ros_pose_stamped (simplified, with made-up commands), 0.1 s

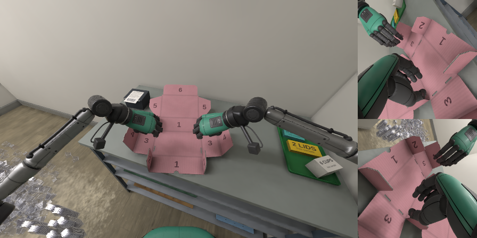R 450 -107 112, 41 -2 -91, -7 100 -5, 24, tips 15 27 125, 21 66 126, 4 66 125, -12 67 122, -27 68 110. L 458 120 115, 42 -1 -91, 12 99 5, 23, tips 15 -28 124, 21 -66 126, 4 -66 125, -13 -66 122, -27 -69 110. Base. Head 0 40. Camera 117 1 533, 71 0 -70, 1 -100 0
right_pose: {position: {x: 0.4501, y: -0.1072, z: 0.1122}, orientation: {x: -0.040, y: 0.977, z: -0.017, w: 0.210}}
right_gripper: {position: 0.0243}
right_thumb: {thumb_x: 0.0147, thumb_y: 0.0272, thumb_z: 0.1247}
right_index: {index_x: 0.0212, index_y: 0.0665, index_z: 0.1256}
right_middle: {middle_x: 0.0038, middle_y: 0.0665, middle_z: 0.1252}
right_ring: {ring_x: -0.0124, ring_y: 0.0669, ring_z: 0.1216}
right_little: {little_x: -0.0273, little_y: 0.0685, little_z: 0.1095}
left_pose: {position: {x: 0.4576, y: 0.1204, z: 0.1150}, orientation: {x: 0.064, y: 0.975, z: 0.009, w: 0.213}}
left_gripper: {position: 0.0234}
left_thumb: {thumb_x: 0.0151, thumb_y: -0.0278, thumb_z: 0.1244}
left_index: {index_x: 0.0214, index_y: -0.0664, index_z: 0.1256}
left_middle: {middle_x: 0.0045, middle_y: -0.0660, middle_z: 0.1250}
left_ring: {ring_x: -0.0130, ring_y: -0.0664, ring_z: 0.1216}
left_little: {little_x: -0.0272, little_y: -0.0691, little_z: 0.1097}
base: {forward: 0.0000, left: 0.0000, turn_left: 0.000}
head: {pan: 0.006, tilt: 0.704}

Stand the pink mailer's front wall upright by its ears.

right_pose: {position: {x: 0.3924, y: -0.1065, z: 0.1074}, orientation: {x: -0.039, y: 0.968, z: -0.018, w: 0.248}}
right_gripper: {position: 0.0244}
right_thumb: {thumb_x: 0.0148, thumb_y: 0.0269, thumb_z: 0.1248}
right_index: {index_x: 0.0212, index_y: 0.0666, index_z: 0.1256}
right_middle: {middle_x: 0.0038, middle_y: 0.0659, middle_z: 0.1252}
right_ring: {ring_x: -0.0124, ring_y: 0.0670, ring_z: 0.1216}
right_little: {little_x: -0.0272, little_y: 0.0686, little_z: 0.1095}
left_pose: {position: {x: 0.4009, y: 0.1229, z: 0.1093}, orientation: {x: 0.063, y: 0.966, z: 0.008, w: 0.251}}
left_thumb: {thumb_x: 0.0152, thumb_y: -0.0276, thumb_z: 0.1244}
left_index: {index_x: 0.0214, index_y: -0.0665, index_z: 0.1256}
left_middle: {middle_x: 0.0045, middle_y: -0.0661, middle_z: 0.1249}
left_ring: {ring_x: -0.0129, ring_y: -0.0664, ring_z: 0.1216}
left_little: {little_x: -0.0272, little_y: -0.0691, little_z: 0.1096}
base: {forward: 0.0001, left: 0.0000, turn_left: 0.000}
head: {pan: 0.009, tilt: 0.704}
